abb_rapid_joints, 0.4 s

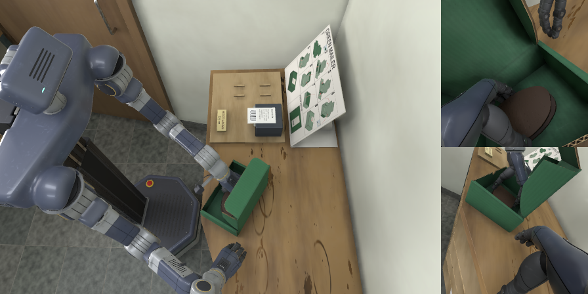R joints 26 35 3 76 40 -108 -79, 501 -293 908, 3 5 -100, 43 90 5, 96, tips 15 -13 123, 21 106 124, 4 107 125, -13 107 121, -28 103 103. L joints -10 29 -30 85 5 -74 17, 509 -53 884, -1 0 -100, -91 42 1, 86, tips 15 2 125, 21 -98 126, 4 -98 126, -12 -97 122, -28 -96 107. Torso joints 624. Base. Camera 584 -415 2022, -12 44 -89, 99 12 -8
T_ROB_R: MoveAbsJ [25.9,34.5,3.4,76.2,40.5,-107.7,-79.1], vmax, fine, tool0;
T_ROB_R: g_MoveTo 96.0;
T_ROB_R: Set_thumb [14.5,-12.6,122.8];
T_ROB_R: Set_index [21.0,105.6,124.2];
T_ROB_R: Set_middle [3.8,106.6,125.3];
T_ROB_R: Set_ring [-12.7,106.9,121.4];
T_ROB_R: Set_little [-27.9,102.7,103.2];
T_ROB_L: MoveAbsJ [-9.9,28.8,-30.0,84.9,4.6,-74.4,16.8], vmax, fine, tool0;
T_ROB_L: g_MoveTo 85.6;
T_ROB_L: Set_thumb [15.0,2.4,125.0];
T_ROB_L: Set_index [20.9,-98.0,126.3];
T_ROB_L: Set_middle [4.0,-98.4,125.6];
T_ROB_L: Set_ring [-12.4,-97.2,121.8];
T_ROB_L: Set_little [-28.2,-95.8,106.6];
Set_torso [623.9];
Set_base [0.0,0.0,0.0];

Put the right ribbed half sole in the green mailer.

T_ROB_R: g_MoveTo 95.8;
T_ROB_R: Set_thumb [14.6,-12.7,123.1];
T_ROB_R: Set_index [20.9,105.6,124.3];
T_ROB_R: Set_middle [3.7,106.8,125.3];
T_ROB_R: Set_ring [-12.6,107.3,121.9];
T_ROB_R: Set_little [-28.2,104.8,102.6];
T_ROB_L: g_MoveTo 92.2;
T_ROB_L: Set_thumb [14.7,7.0,124.5];
T_ROB_L: Set_index [20.9,-102.3,125.0];
T_ROB_L: Set_middle [4.0,-103.3,125.6];
T_ROB_L: Set_ring [-12.4,-102.3,122.3];
T_ROB_L: Set_little [-28.1,-99.8,104.6];
